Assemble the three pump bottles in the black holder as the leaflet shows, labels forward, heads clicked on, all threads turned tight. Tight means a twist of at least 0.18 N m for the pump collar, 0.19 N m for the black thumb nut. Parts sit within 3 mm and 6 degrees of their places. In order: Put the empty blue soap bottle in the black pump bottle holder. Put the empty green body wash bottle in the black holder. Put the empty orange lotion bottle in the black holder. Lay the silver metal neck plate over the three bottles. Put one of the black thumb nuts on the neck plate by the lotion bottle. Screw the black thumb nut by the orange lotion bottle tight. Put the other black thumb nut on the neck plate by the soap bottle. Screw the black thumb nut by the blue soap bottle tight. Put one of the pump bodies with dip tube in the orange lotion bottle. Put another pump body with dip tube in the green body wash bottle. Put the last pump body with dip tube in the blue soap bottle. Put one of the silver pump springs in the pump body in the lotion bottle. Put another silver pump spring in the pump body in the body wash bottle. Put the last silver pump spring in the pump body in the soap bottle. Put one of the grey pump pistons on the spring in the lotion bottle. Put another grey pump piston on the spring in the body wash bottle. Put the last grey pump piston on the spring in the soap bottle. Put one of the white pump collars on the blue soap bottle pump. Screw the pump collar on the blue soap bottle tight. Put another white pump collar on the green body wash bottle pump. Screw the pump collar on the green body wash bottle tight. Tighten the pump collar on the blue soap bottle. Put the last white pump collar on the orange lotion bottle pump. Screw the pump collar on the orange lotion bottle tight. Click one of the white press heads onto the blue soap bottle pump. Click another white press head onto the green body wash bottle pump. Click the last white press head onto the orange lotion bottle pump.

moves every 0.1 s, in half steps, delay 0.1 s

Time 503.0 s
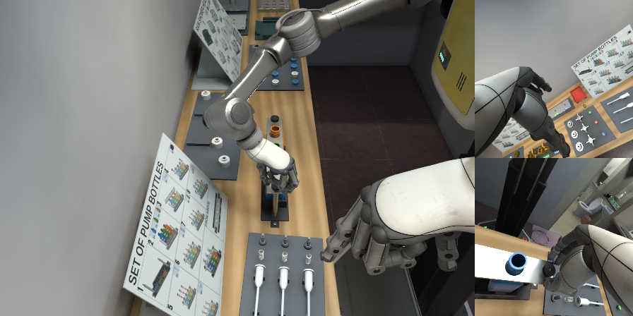C545 R519693416500600498595499468033t515526634i526575635m506575635r489543570e538628493 L537595303500600500600500496073t509510633i516388634m506453580r489456572e626600278

R503502503503400503500
R503500503503400503500
R503500505504408501500
R503500505504446501500
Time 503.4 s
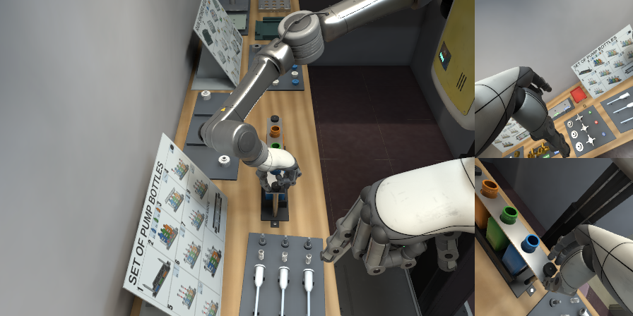C545 R519694416501600498591500541033t515526634i526575635m506575635r489543571e537621474 L537595303500600500600500496073t509510633i516388634m506453580r489456572e626600278

R502498504503482503500
hold
hold
hold
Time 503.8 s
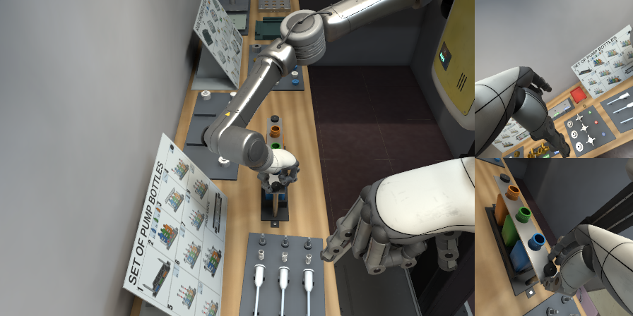C545 R519694416500600500584500555033t515526634i526575635m506575635r489543571e538618469 L537595304500600500600500496073t509510633i516388634m506453580r489456572e626600278

hold
hold
hold
hold
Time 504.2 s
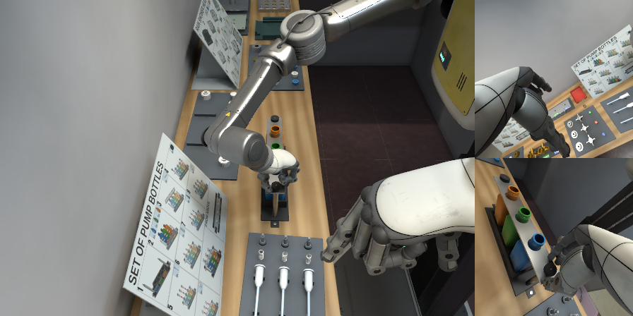C545 R519694416500600500584500555033t515526634i526575635m506575635r489543571e538618469 L537595303500600500600500496073t509510633i516388634m506453580r489456572e626600278

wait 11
Rt500503500i500497500m501497500
Rt501506500i500493500m501493500
Rt501509500i500490500m500490500
Rt502510500m500495500
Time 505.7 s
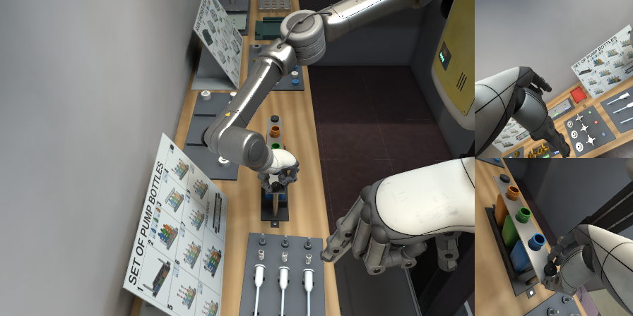C545 R519694416500600500584500555028t515528634i526573635m507572635r489543571e538618469 L537595303500600500600500496073t509510633i516388634m506453580r489456572e626600278

Rt500498500i500495500m500495500
Rt500507498i499496499m500496498
Rt502523492i498489496m499488495r500500498
Rt504538484i497483493m499483491r500500497
R503498503500522500500t505541481i497481492m499481490r500500497
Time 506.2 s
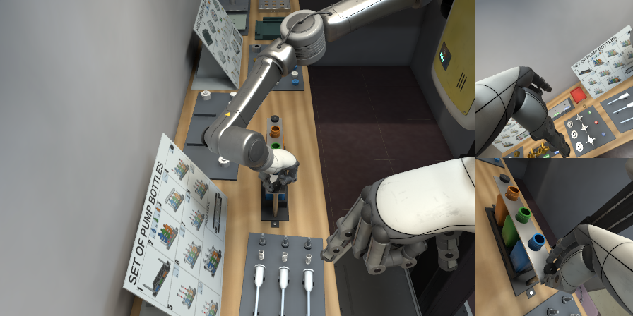C545 R519694416500600500584500555018t515531634i526566635m507566635r489543570e538618469 L537595303500600500600500496073t509510633i516388634m506453580r489456572e626600278

R504498501500562500500t505541481i496480492m499481490r500500497
R506498502500590500500t505540482r500500497
R505500504498598499500t505539482r500500497
R503500503497600500500t505539482i497482492m497482491r500501497
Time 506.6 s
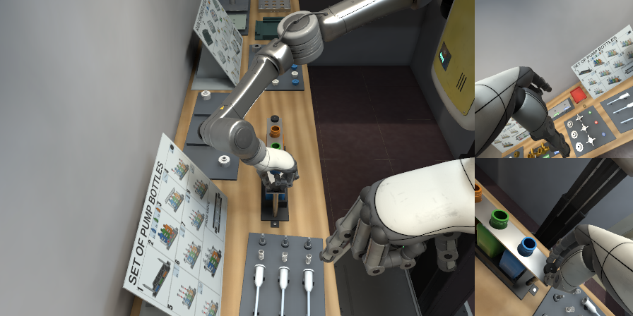C545 R519694416500600500600500499017t516532634i525565635m508565635r489543566e537624481 L537595304500600500600500496073t509510633i516388634m506453580r489456572e626600278

R504498501499600502500t504537484i498483493m498483492r500501497e511542598
R504498501498600499500t504536484r500501497
R503500500498600499500t504535485i497484494m500485493r500501497
R503500503497600500500t504534486
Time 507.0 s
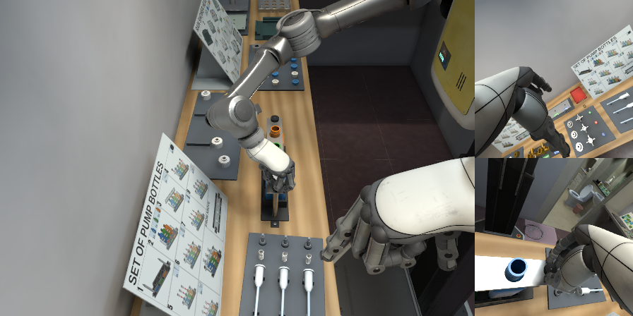C545 R519694416500600501578500438016t516532634i527565635m508565635r489545562e539630497 L537595303500600500600500496073t509510633i516388634m506453580r489456572e626600278

R503500503497600500500t504533486i497485494m498485493r500501498
R503500503497600500500t503533487r500502499
R503500503499598502500t503533487e512490563
R504498501497576500500t503532487m499486493e510498540
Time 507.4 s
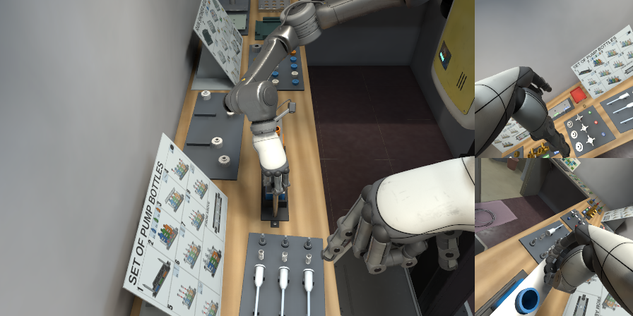C545 R519694416500600501505501400016t516532634i527565635m507565635r489547560e543631519 L538595303500600500600500496073t509510633i516388634m506453580r489456572e626600278

R504498501497538500500t503532488i496486495
Rt503532488
Rt503531488m499486494
Rt503531488
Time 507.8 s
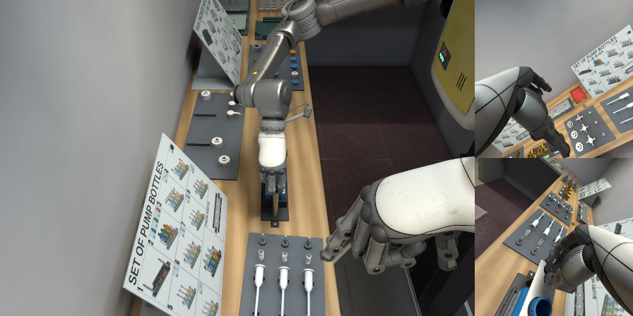C545 R519694416500600500488500401016t516532634i526565635m507565635r489547560e544631522 L537595303500600500600500496073t509510633i516388634m506453580r489456572e626600278

Rt503531488
Rt503531488
Rt503531488
Rt503531488
Rt503531488
Rt503531488
Rt503531488
Rt503531488
Rt503531488
Rt503531488
Rt502525491i498488496m500489495
Rt501510497i499495498m500496498
Rt500499500i500501500m499500500
Rm500501500
Ri500501500
Rt500501500i500501500m500501500
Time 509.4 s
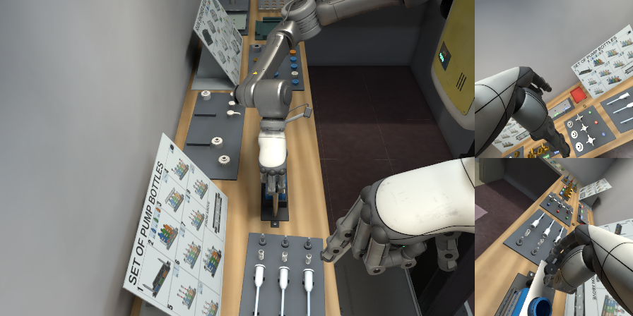C545 R519694416500600500488500401021t515530634i526566635m506566635r489547560e544631522 L537595303500600500600500496073t509510633i516388634m506453580r489456572e626600278

Rt500499500i500503500m500503500
Rt499495499i500507500m500508500r500499503
Rt499494499i500507500m501509500r500499505
Rt499497500m501506500r500499506
R502498501500496500500r500499506
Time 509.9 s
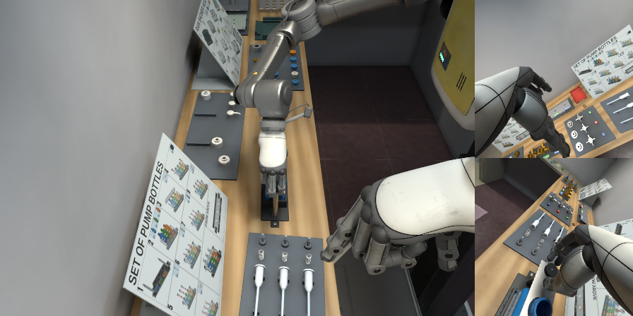C545 R519694416500600500488500401034t514524634i526574635m507576635r489546565e544631522 L537595303500600500600500496073t509510633i516388634m506453580r489456572e626600278

R500498503500464500500t500502500i499501500r500499505
R502496504500428500500m500499500r500498504
R503494503500406500500t500501500r500498503
R503494500500398500500
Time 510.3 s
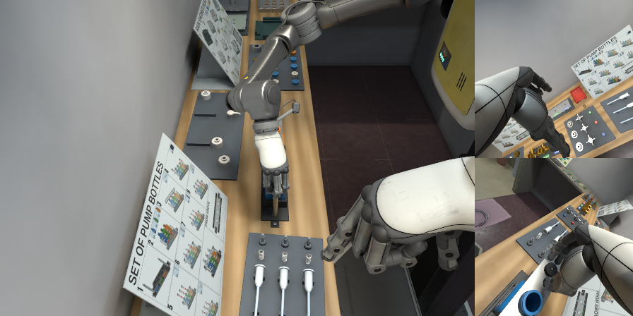C545 R519694416500600500524500403033t515526634i525575635m507575635r489544570e544633518 L538594304500600500600500496073t509510633i516388634m506453580r489456572e626600278

R503494500498396499500
R504494501500396500500
R504496501502396501500
R504496501502396501500
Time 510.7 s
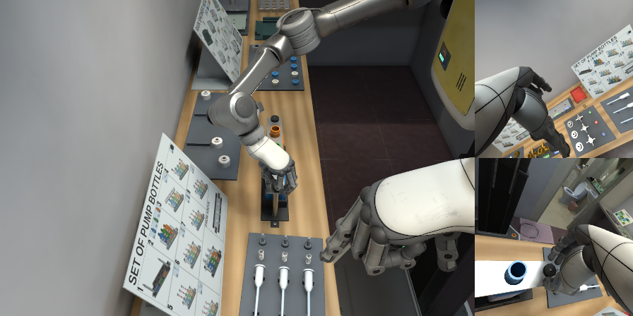C545 R519693416500600499586499449033t515526634i525575635m507575635r489543571e539630500 L537595303500600500600500496073t509510633i516388634m506453580r489456572e626600278

R503496503502394501500
R503496505503394503500
R503498505503396503500
R502500504503396503500
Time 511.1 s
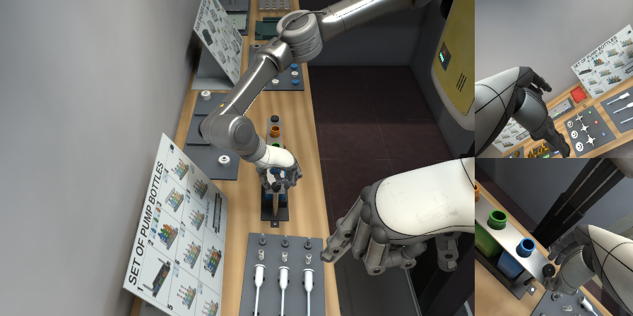C545 R519693416500600498597500526033t515526634i525575635m507575635r489543571e537622478 L537595303500600500600500496073t509510633i516388634m506453580r489456572e626600278

R502500504503394503500e504456427
R502500504503394503500
R500502506503396503500
R502502504502398504500
